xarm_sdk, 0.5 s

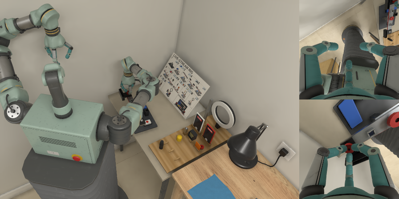R 613 -121 169, 0 0 -100, -85 52 0, 16, tips 0 -15 144, 16 6 145, -13 8 145. L 363 171 571, -1 0 -100, 69 -72 -1, 59, tips 0 38 139, 32 -19 139, -32 -19 139. Base. Camera -520 -392 1340, 68 7 -73, 17 -98 6
right.set_servo_cartesian([613.1, -121.4, 168.7, -179.9, 0.0, -121.6])
right.set_gripper_position(93)
right.move_thumb(0.0, -14.9, 144.3)
right.move_index(15.7, 6.1, 145.2)
right.move_middle(-13.2, 8.3, 144.7)
left.set_servo_cartesian([363.4, 171.0, 571.3, -179.7, 0.5, 43.7])
left.set_gripper_position(353)
left.move_thumb(0.0, 37.6, 139.4)
left.move_index(32.2, -19.3, 138.6)
left.move_middle(-32.2, -19.0, 139.4)
base.move(0.0, 0.0, 0.0)

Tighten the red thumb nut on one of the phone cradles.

right.set_servo_cartesian([612.8, -121.8, 166.0, -179.8, -0.1, -190.2])
right.set_gripper_position(4)
right.move_thumb(0.0, -10.9, 142.3)
right.move_index(3.6, 2.0, 139.1)
right.move_middle(-4.3, 2.1, 139.6)
left.set_servo_cartesian([363.8, 171.4, 571.0, -179.7, 0.5, 43.7])
left.set_gripper_position(355)
left.move_thumb(0.0, 37.7, 139.6)
left.move_index(32.5, -19.4, 138.7)
left.move_middle(-32.0, -19.2, 139.5)
base.move(0.1, -0.1, 0.0)
